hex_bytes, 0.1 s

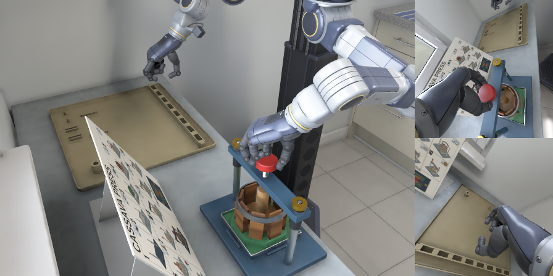R -137 521 1016, 0 100 0, -92 0 -38, 20, tips 16 23 106, 17 71 108, 6 43 74, -10 41 66, -21 39 60. L 121 492 594, 2 100 1, 91 -2 -41, 39, tips 15 -19 124, 24 -74 126, 6 -72 125, -10 -43 56, -22 -42 51. Base. Camera 725, 0 59 81, 100 1 0

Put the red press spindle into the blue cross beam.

800800800800800800CAB8008008008008008008008008008008008008008008008068018018078059BDBE5800800800800800800800800800800800800800800800800800800
